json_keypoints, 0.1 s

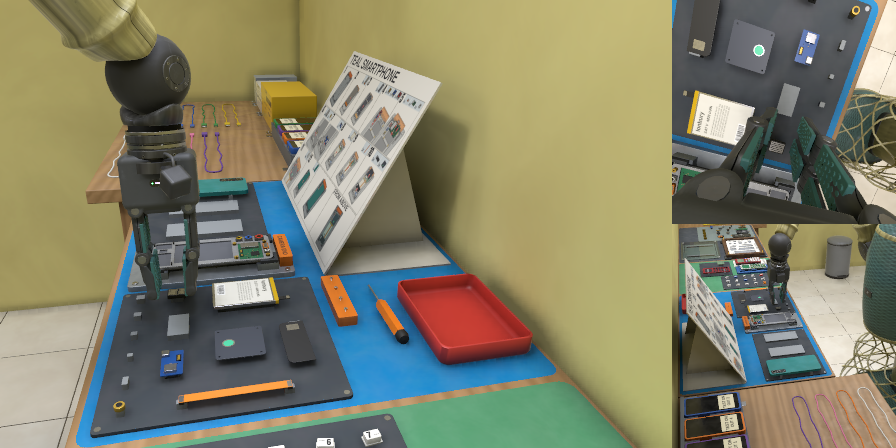R 585 -60 50, 0 -14 -99, -100 6 -1, 28. Camera 603 -649 359, 28 88 -39, 96 -29 2
{"arm": {"points": [584.9, -43.1, 168.7, 608.8, -61.4, 50.0, 560.6, -58.4, 49.7]}}

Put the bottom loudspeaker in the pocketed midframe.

{"arm": {"points": [585.2, -41.2, 163.0, 609.0, -59.5, 44.3, 560.9, -56.5, 44.0]}}
